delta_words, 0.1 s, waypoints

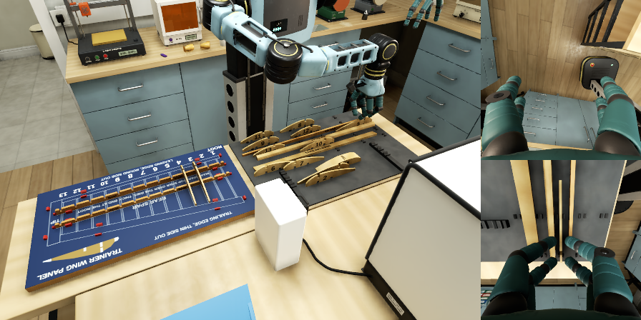R 396 563 870, 0 100 0, -38 0 93, 11, tips 19 -14 131, 19 14 131, -19 14 131, -19 -14 131. L 670 372 1199, 0 100 0, -83 0 -55, 112, tips 19 66 131, 19 -66 131, -19 -66 131, -19 66 131. Base. Camera 1482, -2 66 75, 100 3 0

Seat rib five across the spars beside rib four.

R left 1 down 17t500502500i500500500m500500500r500500500 L right 0 tipaway 0 B500500500
